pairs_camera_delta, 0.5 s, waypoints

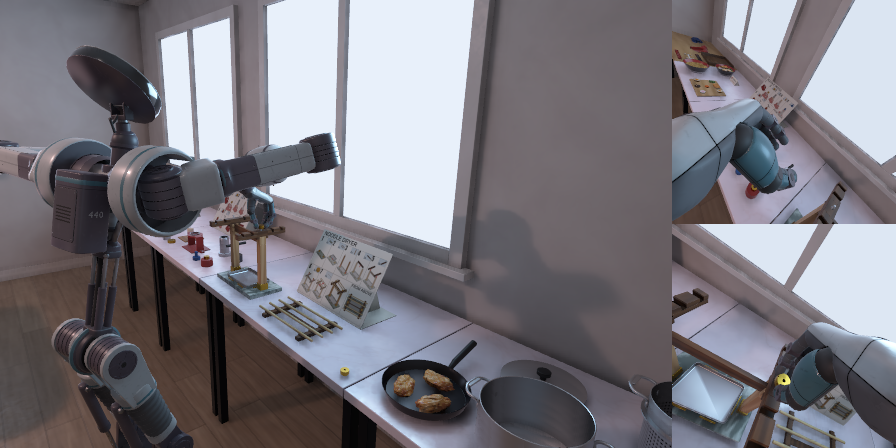R -313 -2 1779, -2 96 26, 78 -15 61, 17, tips 22 37 153, 34 74 155, 8 74 155. L -678 -178 1952, 78 53 34, 23 25 -94, 47, tips 21 -24 153, 30 -91 155, 6 -91 154. Base. Camera 1577, 3 -97 -26

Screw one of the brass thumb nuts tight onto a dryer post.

R: position x=+0 y=+3 z=+1 grip=-15 thumb thumb_x=+1 thumb_y=+18 thumb_z=-5 index index_x=-2 index_y=-10 index_z=-4 middle middle_x=+0 middle_y=-7 middle_z=-3 | L: position x=+0 y=+0 z=+0 grip=-1 thumb thumb_x=+0 thumb_y=+0 thumb_z=+0 middle middle_x=+0 middle_y=+0 middle_z=+0 | base forward=+0 left=+0 turn_left=+0.0
